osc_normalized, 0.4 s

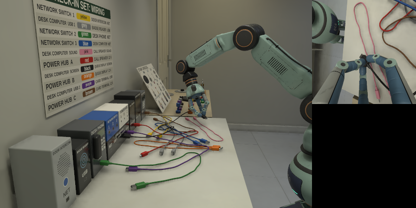R 394 -201 62, -37 35 -86, 79 -36 -49, 9, tips 0 -4 143, 16 6 145, -15 5 145. Base. Camera 393 1000 381, 18 -96 -22, -98 -19 -1

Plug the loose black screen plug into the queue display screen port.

[0.287, 0.076, 0.027, 0.139, -0.317, -0.661, 1.00, 0.000, -0.001, 0.007, 0.000, 0.000, 0.000, 0.006, 0.003, -0.003, 0.000, 0.000, 0.000]
